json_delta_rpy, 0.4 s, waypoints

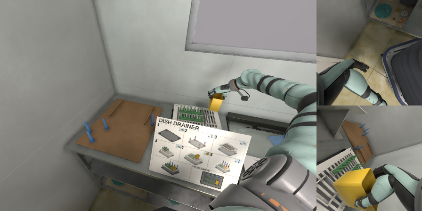R 412 -660 1064, 25 -26 -93, 75 66 2, 52, tips 13 3 105, 18 67 105, 4 68 105. L 86 275 538, -56 -40 -73, -67 -29 68, 81, tips 13 10 103, 18 -89 104, 3 -90 105. Base. Head -31 38. Camera 79 -47 1500, 65 -41 -64, -52 -85 1

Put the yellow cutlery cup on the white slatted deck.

{"right": {"position": {"x": -7.2, "y": -3.1, "z": -78.3}, "rotation": {"roll": -0.4, "pitch": 0.2, "yaw": 6.1}, "grip": 0.47, "thumb": {"thumb_x": 0.0, "thumb_y": 7.8, "thumb_z": 0.3}, "index": {"index_x": 0.1, "index_y": -6.7, "index_z": 0.1}, "middle": {"middle_x": 0.2, "middle_y": -2.3, "middle_z": -0.8}}, "left": {"position": {"x": 0.1, "y": 0.1, "z": 0.0}, "thumb": {"thumb_x": -0.1, "thumb_y": 0.0, "thumb_z": 0.0}}, "head": {"pan": -0.1, "tilt": 0.0}}
